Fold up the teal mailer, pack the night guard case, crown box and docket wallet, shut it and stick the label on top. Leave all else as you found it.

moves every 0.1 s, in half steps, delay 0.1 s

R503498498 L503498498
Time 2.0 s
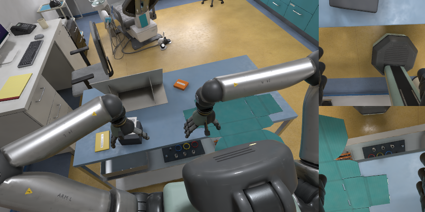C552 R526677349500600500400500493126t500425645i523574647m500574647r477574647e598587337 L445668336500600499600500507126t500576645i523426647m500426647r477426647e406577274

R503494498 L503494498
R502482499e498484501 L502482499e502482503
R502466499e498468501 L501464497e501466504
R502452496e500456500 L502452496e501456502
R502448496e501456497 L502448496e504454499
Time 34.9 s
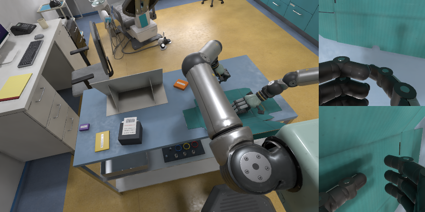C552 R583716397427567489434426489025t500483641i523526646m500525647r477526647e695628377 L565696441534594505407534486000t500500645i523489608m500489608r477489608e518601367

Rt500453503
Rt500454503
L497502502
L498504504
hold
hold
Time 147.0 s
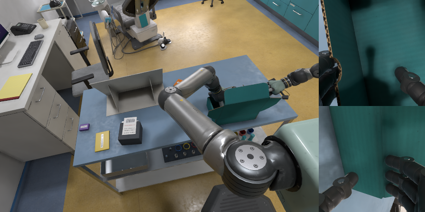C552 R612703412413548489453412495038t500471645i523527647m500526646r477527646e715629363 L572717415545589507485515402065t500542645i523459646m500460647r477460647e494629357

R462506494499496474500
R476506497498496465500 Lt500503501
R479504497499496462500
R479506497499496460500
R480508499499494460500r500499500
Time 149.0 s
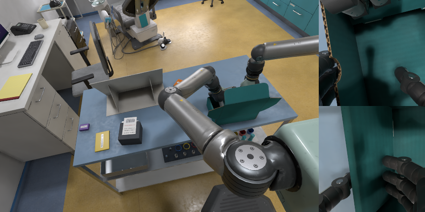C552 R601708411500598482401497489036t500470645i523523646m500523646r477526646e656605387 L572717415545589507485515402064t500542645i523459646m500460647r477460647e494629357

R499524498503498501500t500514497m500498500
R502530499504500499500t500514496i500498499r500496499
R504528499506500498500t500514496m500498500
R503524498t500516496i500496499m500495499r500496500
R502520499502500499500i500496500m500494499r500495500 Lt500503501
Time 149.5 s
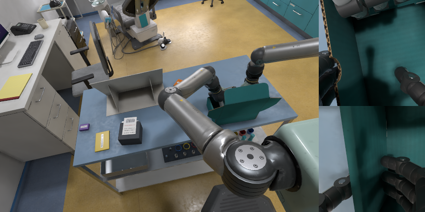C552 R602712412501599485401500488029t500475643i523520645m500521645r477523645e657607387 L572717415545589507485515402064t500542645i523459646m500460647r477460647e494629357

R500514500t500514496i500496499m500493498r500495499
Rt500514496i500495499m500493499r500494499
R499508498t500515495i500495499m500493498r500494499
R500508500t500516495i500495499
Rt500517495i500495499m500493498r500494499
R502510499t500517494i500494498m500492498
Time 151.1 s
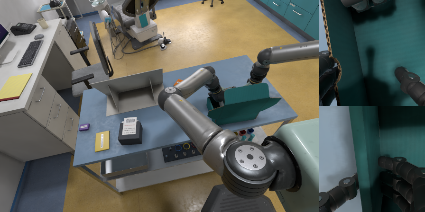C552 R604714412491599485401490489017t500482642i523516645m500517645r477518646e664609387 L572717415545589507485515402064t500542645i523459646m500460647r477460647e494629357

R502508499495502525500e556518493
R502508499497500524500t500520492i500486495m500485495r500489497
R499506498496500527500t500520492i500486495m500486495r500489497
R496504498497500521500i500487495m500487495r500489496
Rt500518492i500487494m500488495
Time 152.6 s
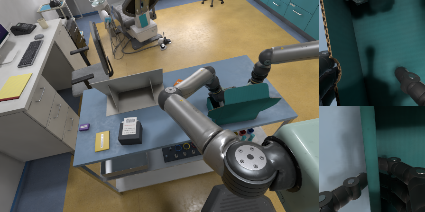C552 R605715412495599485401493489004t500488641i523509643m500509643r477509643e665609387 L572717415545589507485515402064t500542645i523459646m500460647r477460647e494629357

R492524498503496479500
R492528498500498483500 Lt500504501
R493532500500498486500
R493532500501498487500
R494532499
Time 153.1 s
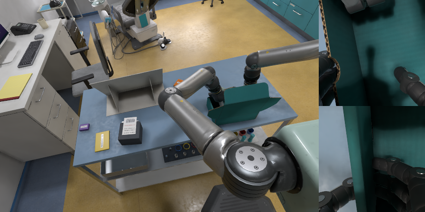C552 R605716412513598487401511487004t500487641i523508642m500508642r477508642e650609387 L572717415545589507485516402063t500541645i523459646m500460647r477460647e494630357

Lt500505501
R496524498
R496520498
R497516499499500506500 L503528498
R497510499498500508500
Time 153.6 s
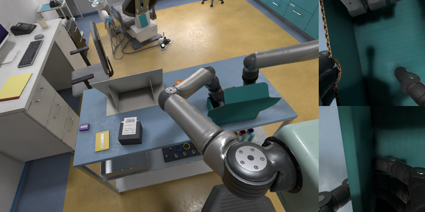C552 R604716412514598488402513487004t500487641i523508642m500508642r477508642e648609387 L572717415545589507485515402064t500542644i523459646m500460647r477460647e494630357

R499504498497500509500
R497500499497500507500 Lt500504502
hold
hold
hold
R500500500500500500500 Lt500503502
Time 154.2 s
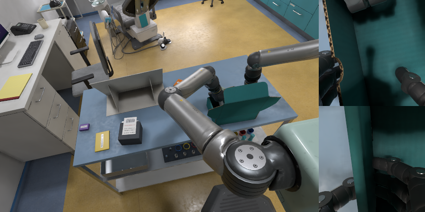C552 R605716412509599487401508488004t500487641i523509643m500509643r477509643e653609387 L572717416545589507485515402065t500543645i523459646m500460647r477460647e494629357

hold
Rt500525487i500490497m500490497r500490497
hold
R500500500
Lt500503501
Rt500525486i500489495m500489495r500489495
Lt500502501
Rt500518491i500492497m500492497r500492497
Rt500505498i500498499m500498499r500498499
Rt500499500i500501500m500501500r500501500
hold
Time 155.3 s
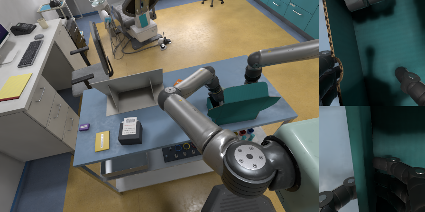C552 R605716412509599487401508488005t500487643i523509644m500509644r477509644e653609387 L572717415545589507485515402065t500542645i523459646m500460647r477460647e494629357

Rt500500499i500501500m500501500r500501500
Rt500500499i500502500m500502500r500502500
Rt500498499i500504500m500504500r500504500
Rt500492501i500510501m500510501r500509501
Rt500485502i500514502m500514502r500514502
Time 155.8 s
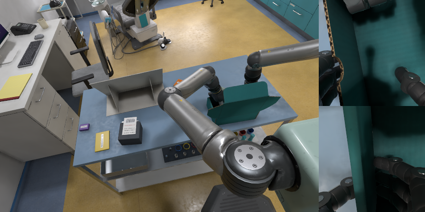C552 R605716412509599487401508488011t500484642i523512644m500512644r477513644e653609387 L572717415545589507485515402065t500542645i523459646m500460647r477460647e494629357

Rt500482502i500516502m500516502r500516502
Rt500484502i500516502m500516502r500516502
Rt500486501i500515501m500515501r500515501
Rt500487501i500514501m500514501r500514501
Rt500487500i500513500m500513500r500513500
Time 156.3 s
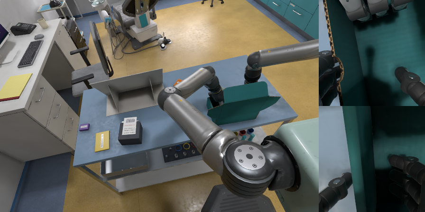C552 R605716412510599487401508488053t500464645i523534647m500534647r477534647e653609387 L572717415545589507485515402065t500542645i523459646m500460647r477460647e494629357

Rt500487500i500513500m500512500r500512500
Rt500487500i500512500m500512500r500512500
Rt500487500i500512500m500512500r500514500
Rt500491500r500514500
Rr500512499
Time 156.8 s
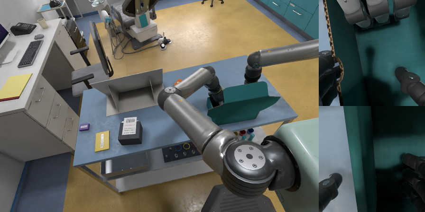C552 R605716412509599487401508488085t500448645i523551647m500551647r477549647e653609387 L572717415545589507485515402065t500542645i523459646m500460647r477460647e494629357

Rr500509499
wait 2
Rr500501500
Rr500499500
Rr500498500
R500500500499500503500r500497500
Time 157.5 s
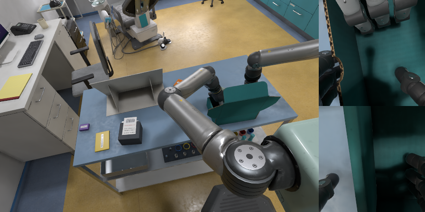C552 R605716412509599487401508488095t500443645i523555647m500555647r477561646e653609387 L572717415545589507485515402065t500542645i523459646m500460647r477460647e494629357

R499496498499500506500r500497500
R502486499498500508500r500497501
R504476502499500513500
R506468501497502517500
R507462500496502519500r500499500
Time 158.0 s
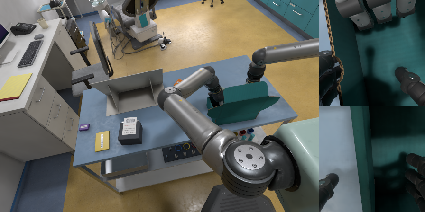C552 R604712412501599486401500488095t500443645i523555647m500555647r477557647e659607387 L572717415545589507485515402065t500542645i523459646m500460647r477460647e494629357

R506454501497502524500
R506448501496502527500 Lt500502501
R506444501494504531500
R508444502494506533500
R514456500492514527500
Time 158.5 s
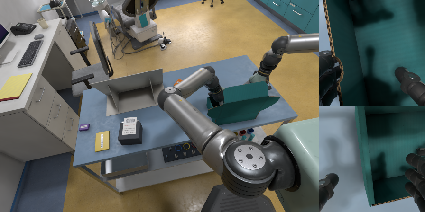C552 R605698412477596483404475491095t500443645i523555647m500555647r477556647e678604384 L572717415545589507485515402064t500542645i523459646m500460647r477460647e494629357

R517468500491520523500 Lt500502502
R521482498491526518500e558512475
R525488498488530515500
R525490498488532515500
R525492498490532514500
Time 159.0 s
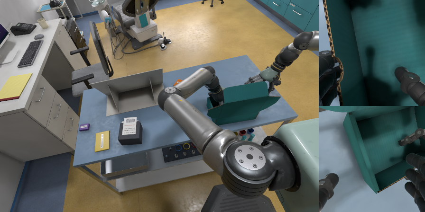C552 R610691411455588484411457515095t500443645i523555647m500555647r477556647e697606377 L572717415545589507485515402064t500542645i523459646m500460647r477460647e494630357

R527492496489532512500
R525492498487532513500
R525494498488532515500
R525492498490532514500
R525492498490532514500
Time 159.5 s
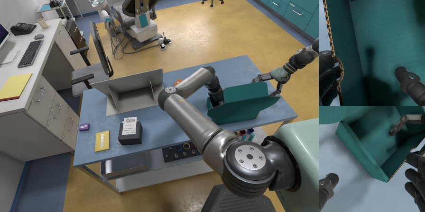C552 R617688411440580491426450545095t500443645i523555647m500555647r477556647e712613367 L572717415545589507485515402065t500542645i523459646m500460647r477460647e494630357

R525490498490532514500
R524492496487532513500
R523492494487532513500
R522494490490532514500
R519498482490530514500
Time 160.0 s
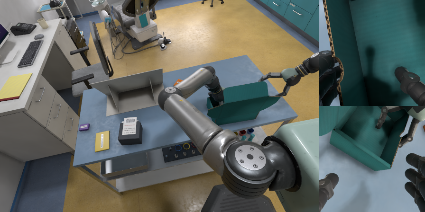C552 R623686410431572502448448568095t500443645i523555647m500555647r477556647e724617354 L572717415545589507485515402064t500542645i523459646m500460647r477460647e494630357

R514502464490530517500
R508506448490530517500
R504514432488530518500
R500514430490526517500
R500508457494516509500 Lt500502501
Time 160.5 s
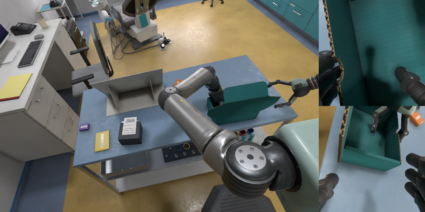C552 R626687397423561518481451585095t500443645i523555647m500555647r477556647e735620337 L572717415545589507485515402064t500542645i523459646m500460647r477460647e494630357

R498502487498506504500
hold
hold
R500500500
hold
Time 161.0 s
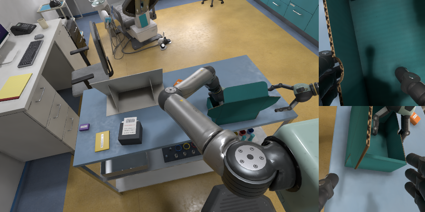C552 R626688393422559521487452587095t500442645i523555647m500555647r477556647e737621331 L572717415545589507485515402065t500542645i523459646m500460647r477460647e494630357

R482500498
R456500496e484500537
R449498503e478502546
R462494519499498498500
R478496532497498499500
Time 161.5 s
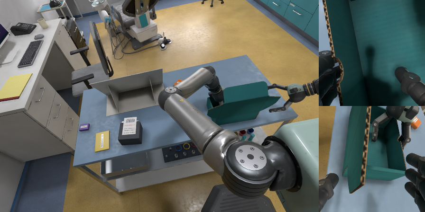C552 R618688394422559520486452587095t500442645i523555647m500555647r477556647e734621337 L572717415545589507485515402065t500542645i523459646m500460647r477460647e494629357

R488498542497498499500
R489502544494498499500 Lt500502502
R483506543492498498500
R474506540492496498500t500503500
R465504534492496498500
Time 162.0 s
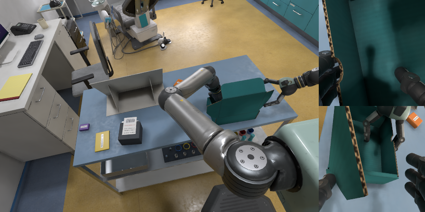C552 R614688403422561515484457589098t500440645i523555647m500555647r477556647e728622348 L572717415545589507485515402064t500542645i523459646m500460647r477460647e494629357

R457500522492496498500t500505501
R453496510492496498500t500506501
R451494499492498498500t500506501
R451494488493498500500t500508501
R455498477493498500500e475496527
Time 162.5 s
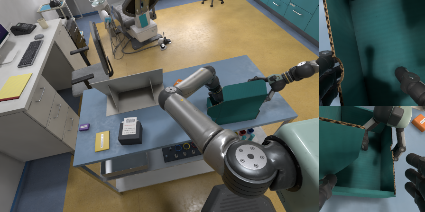C552 R603688407423563506479466591096t500442645i523555647m500555647r477556647e719623359 L572717415545589507485515402065t500542645i523459646m500460647r477460647e494629357

R460502469490496500500e477498523
R467504466492496498500
R477508467493498500500t500499500
R488506475494500499500t500498500
R494504487497500499500t500497500
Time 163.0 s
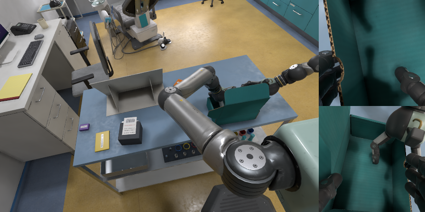C552 R595688400423564499475472593090t500448645i523555647m500555647r477556647e714623364 L572717415545589507485515402065t500542645i523459646m500460647r477460647e494629357

Rt500496499
Rt500495499 Lt500502501
hold
Rt500494499
Rt500494499
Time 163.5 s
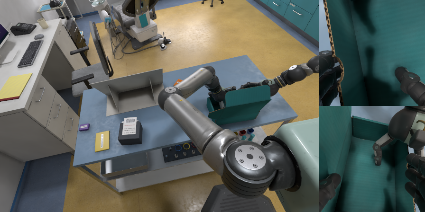C552 R594689399423564498475473593092t500446645i523555647m500555647r477556647e714624364 L572717415545589507485515402065t500542645i523459646m500460647r477460647e494629357

Rt500494499
Rt500493499
hold
hold
Rt500494500
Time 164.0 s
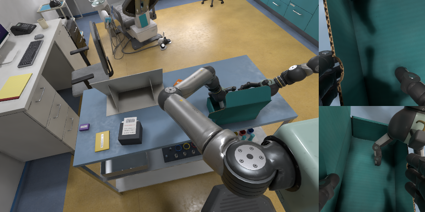C552 R594689399423564498475473593094t500444645i523555647m500555647r477556647e714624364 L572717415545589507485515402065t500542645i523459646m500460647r477460647e494629357

R502500506t500501500i500498500m500498500r500498500
R500498524503500501500t500506500i500494500m500495500r500494500
R494494545506502501500t500511500i500491500m500491500r500491500
R487492559507504500500t500511500i500489500m500489500r500489500
R483492565506504498500t500508500i500490500m500490500r500489500
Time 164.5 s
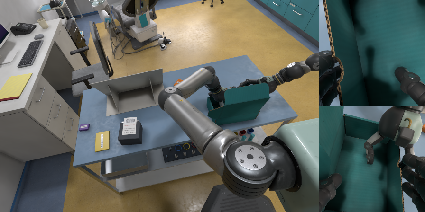C552 R593688406423564501476471593082t500449645i523549647m500549647r477550647e712624366 L572717415545589507485515402064t500542645i523459646m500460647r477460647e494630357

R483492565505502494500t500505500i500495500m500496500r500495500e461484531
R487496555504500485500t500501500i500500499m500500499r500500499
R497500538504498473500t500502500i500496500m500496500r500496500
R505504521502496467500t500496500i500499500m500499500r500499500
R507504514502496467500t500500499i500498500m500498500r500498500
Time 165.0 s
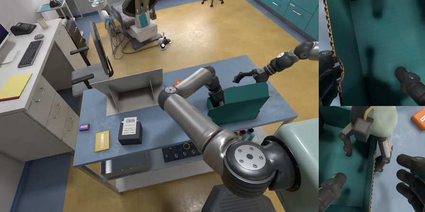C552 R591687419431572503473470592071t500454645i523542646m500543646r477543646e701619374 L572717415545589507485515402065t500542645i523459646m500460647r477460647e494630357

R506504513502498467500t500503500 L502522496
R504506509501498473500t500514499i500493500m500493500r500493500 L502512496
R499504506500498483500t500501500i500500501m500499500r500499500 L503500498
R494502499500498490500t500501500i500501500 L503484501
R494500495m500503500r500503500 L499462503t500501501
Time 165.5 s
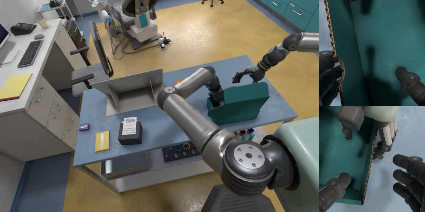C552 R592689423451587502464478591061t500460645i523538647m500538647r477538646e689611380 L572716416545589508485516402066t500543646i523459646m500460647r477460647e493630357

R492498491m500502500 L491436504t500499500
R489498491 L479420505t500498499e483458492
R488500493 L467412501e478450489
R489502495 L456412496502502496500t500499499e466454482
R490504492 L443424488506504491500
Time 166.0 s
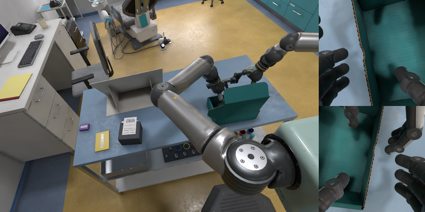C552 R589689421452588502463478590065t500458645i523540647m500540647r477540646e687610382 L567697417546588510486518403065t500542645i523459647m500460647r477460647e488621354

R490500492 L430442480511506488500
R490500492 L418460471515510483500
R490500492 L409476463520512479500
R488500493 L407488452520510479500
R491500494 L410494445519508482500e437506393
